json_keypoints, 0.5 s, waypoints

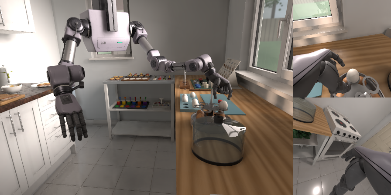R 592 -425 986, 0 0 -100, 100 0 0, 96, tips 15 -12 123, 26 105 124, 5 106 125, -16 106 122, -40 102 103. L 730 296 1000, 29 -37 -89, -58 -80 14, 33, tips 15 -13 125, 23 -80 126, 5 -43 74, -11 -40 66, -27 -38 59. Base. Camera 1246 -578 1276, -78 57 -27, 60 80 -4
{"right": {"points": [592.4, -424.8, 1106.2, 534.4, -424.8, 986.2, 650.4, -424.8, 986.2], "thumb": [15.0, -12.0, 123.1], "index": [25.9, 105.4, 124.4], "middle": [5.0, 106.3, 125.3], "ring": [-16.1, 106.2, 121.7], "little": [-39.7, 102.0, 103.2]}, "left": {"points": [695.5, 340.2, 1106.2, 714.3, 274.8, 1003.8, 745.3, 317.5, 996.1], "thumb": [14.8, -13.2, 124.7], "index": [23.4, -79.6, 125.7], "middle": [5.0, -43.4, 74.5], "ring": [-11.3, -40.0, 65.9], "little": [-27.1, -37.7, 59.3]}, "base": [0.0, 0.0, 0.000]}

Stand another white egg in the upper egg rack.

{"right": {"points": [592.3, -424.3, 1105.9, 534.2, -424.3, 986.0, 650.2, -424.3, 985.9]}, "left": {"points": [551.5, 426.6, 1092.4, 562.2, 378.3, 979.9, 587.8, 425.0, 974.9], "thumb": [14.8, -12.7, 124.7], "index": [23.8, -79.7, 125.7], "middle": [5.0, -43.4, 74.6], "ring": [-11.4, -40.0, 66.0], "little": [-27.4, -37.8, 59.1]}, "base": [0.1, -0.1, 0.000]}
